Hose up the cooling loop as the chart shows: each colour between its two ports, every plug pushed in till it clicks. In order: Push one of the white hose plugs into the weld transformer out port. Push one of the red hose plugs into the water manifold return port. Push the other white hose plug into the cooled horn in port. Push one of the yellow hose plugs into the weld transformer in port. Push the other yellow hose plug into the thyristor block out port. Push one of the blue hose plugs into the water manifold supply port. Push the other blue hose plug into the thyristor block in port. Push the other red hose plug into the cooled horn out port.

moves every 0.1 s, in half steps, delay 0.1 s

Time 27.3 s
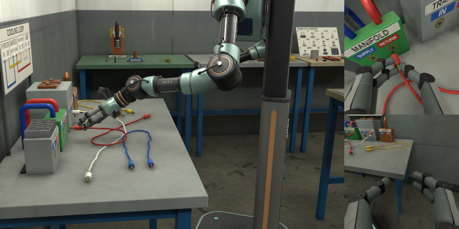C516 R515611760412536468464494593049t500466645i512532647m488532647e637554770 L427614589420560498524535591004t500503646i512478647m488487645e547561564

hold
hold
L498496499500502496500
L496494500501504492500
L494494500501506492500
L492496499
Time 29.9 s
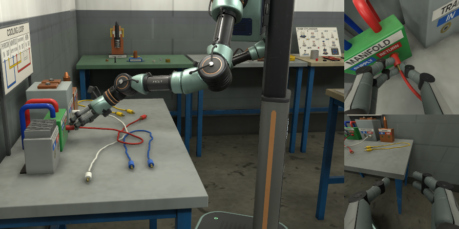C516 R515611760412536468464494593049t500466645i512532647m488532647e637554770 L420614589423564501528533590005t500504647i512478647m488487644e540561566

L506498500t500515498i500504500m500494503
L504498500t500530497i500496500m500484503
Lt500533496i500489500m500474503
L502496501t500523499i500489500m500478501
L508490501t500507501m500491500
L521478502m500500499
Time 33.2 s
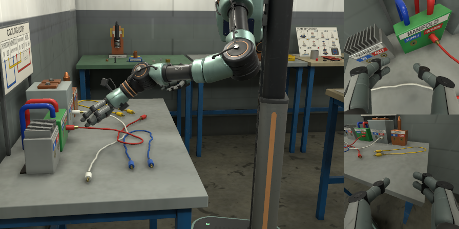C516 R497611740418536455450495587049t500466645i512532647m488532647e615554766 L438601559424564489515533593049t500534645i512468647m488467646e555547537

hold
hold
hold
hold
L502498494500492500500
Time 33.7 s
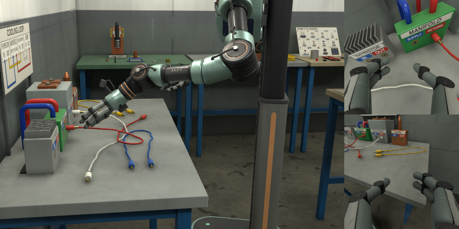C516 R496611738418536455450494587049t500466645i512532647m488532647e615554766 L437602558424564490515533593049t500534645i512468647m488467646e555547537

L505500483499482502500
L508504464499460502500
L509504445499438502500
L509504433499422504500
L512504427497414503500
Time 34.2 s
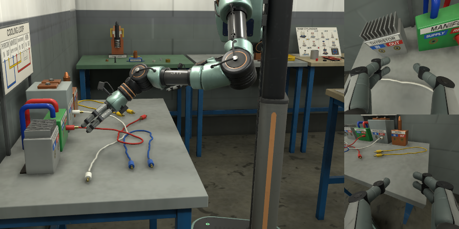C516 R496611738418536456450494587049t500466645i512532647m488532647e615554766 L439603548431563465483533593049t500534645i512468647m488467646e555554543

L512506427495414502500
L511508425495412502500
L509508424495412502500
L508506426496416500500
L508508430496422500500
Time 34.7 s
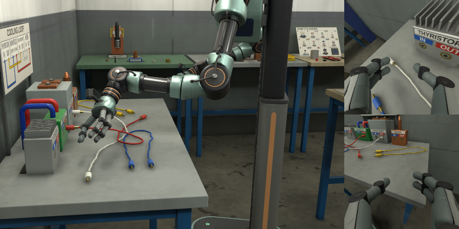C516 R496611739418536456450494587049t500466645i512532647m488532647e615554766 L442605528473560424423534554049t500534645i512468647m488467646e540568562

L507514440496434499500
L506526453496448499500
L506536468498464499500
L507532483500482500500
L504520495499494502500
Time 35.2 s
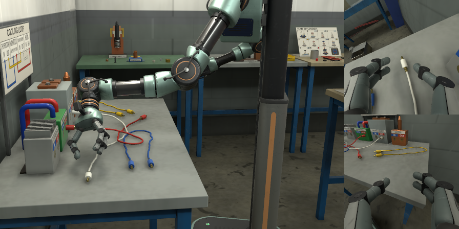C516 R496611738418536456450494587049t500466645i512532647m488532647e615554766 L444612515512558419408536512049t500534645i512468647m488467646e516564572

L503508499
L502500501500500500500
hold
hold
L500514494t500496500i500505500m500504500
L501528487t500488500i500512500m500512500
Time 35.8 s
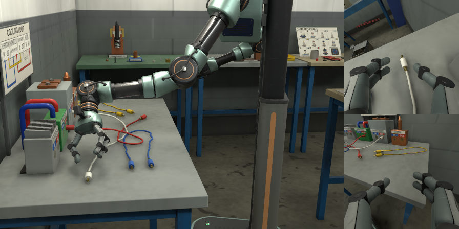C516 R496611739418536455450494587049t500466645i512532647m488532647e615554766 L444613515513558419407536511049t500534645i512468647m488467646e514563573

L502538484i500512500
L500538483t500497500i500503500m500502500
L500534489t500487496i500511497m500510497
L501526496t500498500i500502500m500502500
L502516501t500487496i500511497m500510498
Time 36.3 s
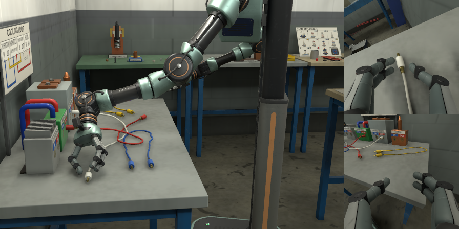C516 R496611738418536456450494587049t500466645i512532647m488532647e615554766 L444623512513558419407536511028t500523645i512479646m488477646e509560575

L504512501t500482492i500516494m500515495
Li500516494m500516495
Lt500510505i500494503m500495503
Lt500517508i500491504m500491504
L503508499t500519508i500490504m500490504
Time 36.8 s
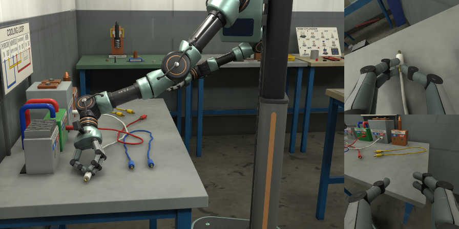C516 R496611739418536455450494587049t500466645i512532647m488532647e615554766 L444624512513557419407536511002t500507640i512488644m488488644e507559576

Li500496501m500493502
Lt500503502i500496499m500511499
Lt500501502m500522491
L501510496503498499500t500481493m500522491
Lm500521490
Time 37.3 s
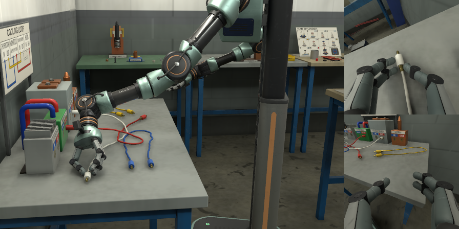C516 R496611739418536455450494587049t500466645i512532647m488532647e615554766 L444624512512557419407535511014t500512643i512479647m488484647e507559576

L502508501502500501500m500520489
Lt500487494
Lt500488494
hold
hold
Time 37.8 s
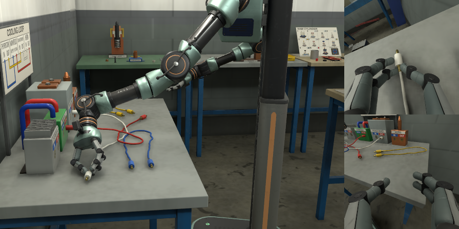C516 R496611739418536455450494587049t500466645i512532647m488532647e615554766 L444624512513557419407536510006t500505643i512477646m488488645e507559576

hold
L504494500
L504474500
L501438503500502500500
L496410516500506500500
L486420551500520500500
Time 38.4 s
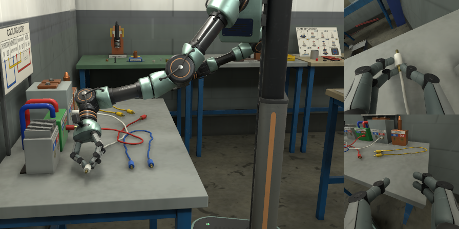C516 R496611738418536456450494587049t500466645i512532647m488532647e615554766 L444616512512558419407536512006t500505643i512477646m488488645e511561574

L474450587500534500500
L466480611500544500500
L462492616500546500500
L472500586500536500500
L483500549500522500500
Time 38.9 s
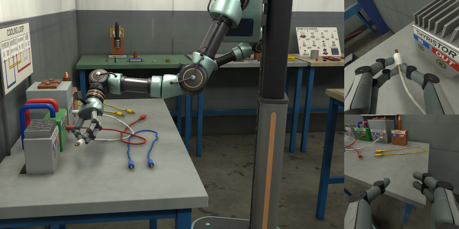C516 R496611739418536455450494587049t500466645i512532647m488532647e615554766 L436607534488559420415535538006t500505643i512477646m488488645e522570578

L494500519
L500498504
hold
hold
B500499499
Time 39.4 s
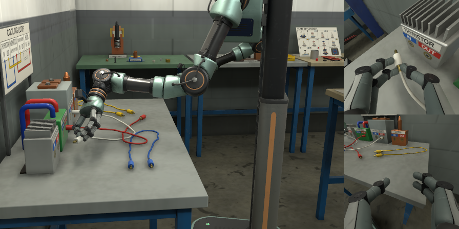C516 R496611738418536455450494587049t500466645i512532647m488532647e615554766 L434608540481559421419536546006t500505643i512477646m488489644e524572581

B497494490
B492483474
B487471456
L507490509 B482462443
B480458436
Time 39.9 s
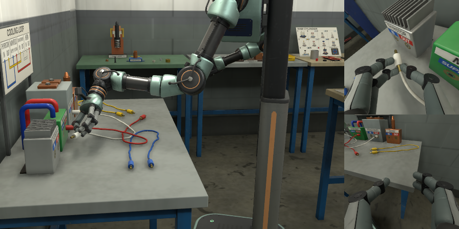C516 R508611752415537463458494591049t500466645i512532647m488532647e626553769 L428608560474559424423535553006t500505643i512477646m488489644e523572591

B479457435
B482462441
B486471454
B491482471
hold
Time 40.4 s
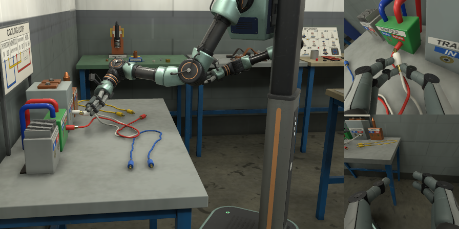C516 R542611783409536480477495597049t500466645i512532647m488532647e661553775 L426607611459558430435536567006t500505643i512477646m488488644e524572622

L494504493503500499500
hold
hold
hold
L507494503
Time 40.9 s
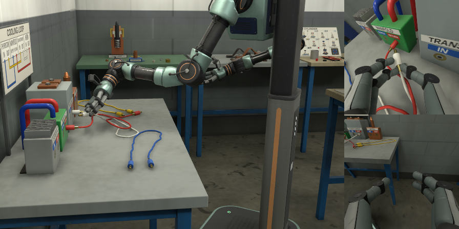C516 R542611783409536481478494597049t500466645i512532647m488532647e664554775 L424608612459559431436535568006t500505643i512477646m488489644e524571625

hold
hold
hold
L501498509500504500500
L500498526500512500500
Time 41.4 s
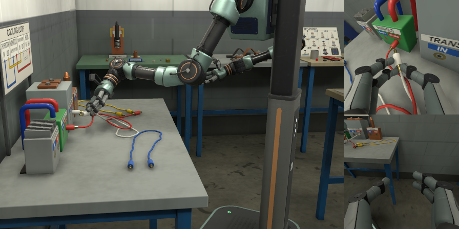C516 R543611783409536481478494597049t500466645i512532647m488532647e664554775 L425608612459559431436535568006t500505643i512477646m488489644e524572625

L502498561503526499500
L499498594503540497500
L498498618503550497500
L495498625503552497500
L496498630503554497500
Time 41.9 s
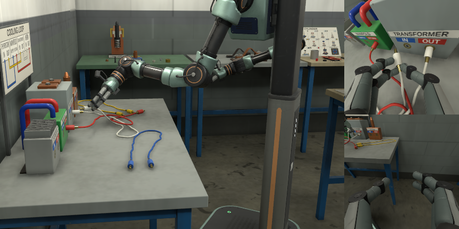C516 R543611783409536481478494597049t500466645i512532647m488532647e664554775 L424608634441561448461535585006t500505643i512477646m488488644e530575631

L494498624503554497500
L489504625503556497500
L481510613501552498500
L472520588501540498500
L467528556503528499500
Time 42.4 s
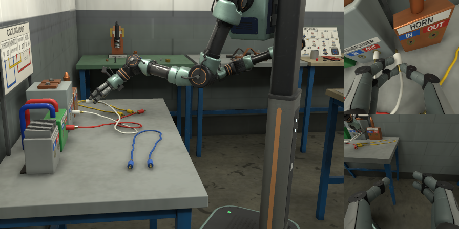C516 R543611784409536481478494597049t500466645i512532647m488532647e664554775 L420609666425563480505535594006t500505643i512477646m488489644e536577642

L473526526503516499500
L485516505
L494504498
hold
hold
